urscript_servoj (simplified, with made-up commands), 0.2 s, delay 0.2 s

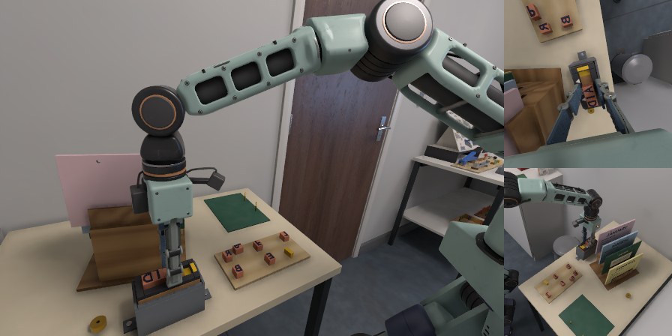R joints 9 56 32 66 -28 65 -17, 656 80 108, 0 1 -100, -64 77 0, 35. Torso joints 334. Base. Camera 480 392 433, 12 -93 -35, -99 -15 7
servoj([0.1617, 0.9788, 0.5516, 1.1463, -0.4918, 1.1424, -0.3020])
rq_move(190)
set_torso([0.334])
set_base([0.000, 0.000, 0.0000])

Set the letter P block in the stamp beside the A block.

servoj([0.1738, 0.9408, 0.5656, 1.1456, -0.4817, 1.1815, -0.3407])
rq_move(189)
